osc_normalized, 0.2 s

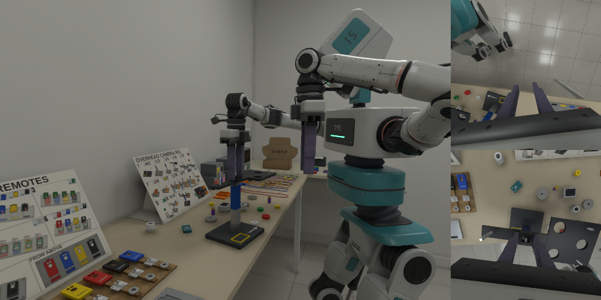R 538 34 225, 1 0 -100, -65 -76 0, 38. L 391 310 303, 0 0 -100, 22 98 0, 38. Base. Camera 658 953 429, -9 -99 -12, -100 9 0

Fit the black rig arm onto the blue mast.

[0.001, 0.000, -0.030, 0.000, 0.000, 0.000, 0.56, 0.000, 0.000, 0.000, 0.000, 0.000, 0.000, 0.41, 0.000, 0.000, 0.000]
